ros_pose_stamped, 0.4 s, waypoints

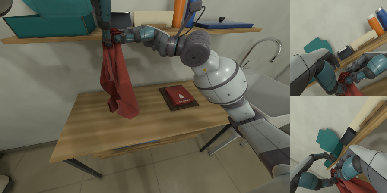R 601 -40 518, 0 100 0, 100 0 1, 0, tips 21 45 155, 31 63 155, 6 64 155. L 618 -3 538, 51 -1 -86, -86 0 -51, 65, tips 21 -13 153, 30 -98 154, 6 -98 154. Base. Camera 217 -23 593, 71 -20 -68, -27 -96 0
right_pose: {position: {x: 0.6012, y: -0.0400, z: 0.5178}, orientation: {x: -0.499, y: -0.502, z: -0.501, w: 0.497}}
right_gripper: {position: 0.0000}
right_thumb: {thumb_x: 0.0213, thumb_y: 0.0449, thumb_z: 0.1549}
right_index: {index_x: 0.0311, index_y: 0.0630, index_z: 0.1550}
right_middle: {middle_x: 0.0058, middle_y: 0.0640, middle_z: 0.1547}
left_pose: {position: {x: 0.6180, y: -0.0028, z: 0.5383}, orientation: {x: -0.681, y: 0.683, z: -0.189, w: 0.186}}
left_gripper: {position: 0.0649}
left_thumb: {thumb_x: 0.0212, thumb_y: -0.0131, thumb_z: 0.1530}
left_index: {index_x: 0.0300, index_y: -0.0982, index_z: 0.1545}
left_middle: {middle_x: 0.0060, middle_y: -0.0985, middle_z: 0.1544}
base: {forward: 0.0000, left: 0.0000, turn_left: 0.000}

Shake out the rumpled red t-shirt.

right_pose: {position: {x: 0.6011, y: -0.0400, z: 0.5180}, orientation: {x: -0.499, y: -0.502, z: -0.502, w: 0.497}}
right_thumb: {thumb_x: 0.0245, thumb_y: 0.0803, thumb_z: 0.1410}
right_index: {index_x: 0.0281, index_y: 0.0410, index_z: 0.1456}
right_middle: {middle_x: 0.0066, middle_y: 0.0546, middle_z: 0.1498}
left_pose: {position: {x: 0.6179, y: -0.0028, z: 0.5384}, orientation: {x: -0.681, y: 0.683, z: -0.190, w: 0.186}}
left_gripper: {position: 0.0607}
left_thumb: {thumb_x: 0.0213, thumb_y: -0.0179, thumb_z: 0.1532}
left_index: {index_x: 0.0302, index_y: -0.0982, index_z: 0.1545}
left_middle: {middle_x: 0.0061, middle_y: -0.0978, middle_z: 0.1544}
